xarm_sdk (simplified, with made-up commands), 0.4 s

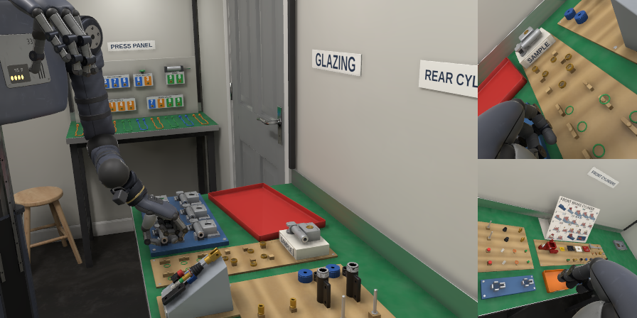R 461 -217 511, 0 0 -100, 100 0 0, 96, tips 15 -12 123, 21 106 124, 4 106 125, -13 107 122, -28 104 102. L 386 114 40, 1 2 -100, -81 -58 -2, 15, tips 17 -26 107, 17 -68 108, 6 -43 74, -10 -41 66, -21 -39 59. Base. Camera 1046 -774 566, -43 86 -27, 90 44 -3
right.set_servo_cartesian([460.7, -217.4, 510.7, -180.0, 0.0, 89.9])
right.set_gripper_position(850)
right.move_thumb(14.9, -12.0, 123.1)
right.move_index(21.1, 105.6, 124.2)
right.move_middle(3.9, 106.3, 125.3)
right.move_ring(-12.5, 106.7, 121.6)
right.move_little(-28.1, 104.4, 102.2)
left.set_servo_cartesian([385.6, 113.5, 39.5, -178.9, 0.3, -54.5])
left.set_gripper_position(131)
left.move_thumb(17.3, -26.0, 106.5)
left.move_index(17.3, -68.5, 108.1)
left.move_middle(6.4, -43.1, 74.4)
left.move_ring(-9.7, -40.6, 65.7)
left.move_little(-21.2, -39.0, 59.5)
base.move(0.0, 0.0, 0.0)

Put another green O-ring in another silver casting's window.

right.set_servo_cartesian([460.5, -217.3, 510.8, -180.0, 0.0, 89.9])
left.set_servo_cartesian([406.6, 85.9, 3.8, -178.8, 0.3, -55.5])
left.move_thumb(17.2, -26.2, 106.5)
left.move_index(17.3, -68.6, 108.1)
left.move_middle(6.4, -43.2, 73.6)
left.move_little(-20.8, -39.0, 59.1)
